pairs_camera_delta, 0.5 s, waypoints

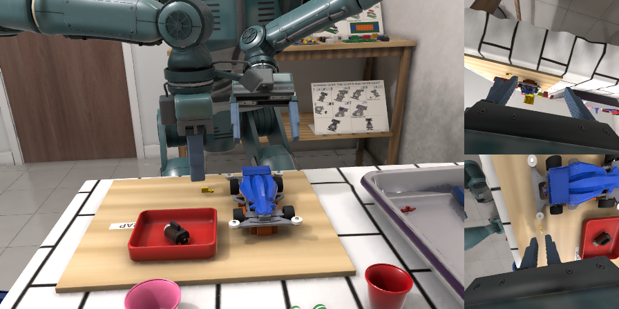R -53 22 586, 3 93 37, 15 36 -92, 16. L 60 -35 691, 3 89 -46, 100 -2 3, 92. Base. Camera 283, -3 -93 -37

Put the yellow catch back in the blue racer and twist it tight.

R: position x=+1 y=+19 z=+7 | L: position x=+0 y=+0 z=+0 | base forward=+0 left=+0 turn_left=+0.0
